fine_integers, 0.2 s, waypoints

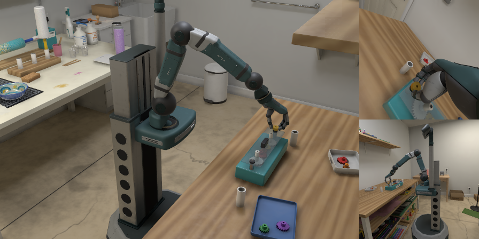R 549 136 114, 0 0 -100, 97 24 0, 19, tips 11 29 123, 24 62 125, 6 64 124. Base. Camera 861 -1313 925, -42 77 -48, 88 48 0
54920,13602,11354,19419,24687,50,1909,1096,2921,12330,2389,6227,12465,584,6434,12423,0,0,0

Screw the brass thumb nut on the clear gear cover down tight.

54912,13229,11417,23344,22801,2272,434,1839,5255,11536,2199,5191,12096,570,5291,11994,1,0,-2
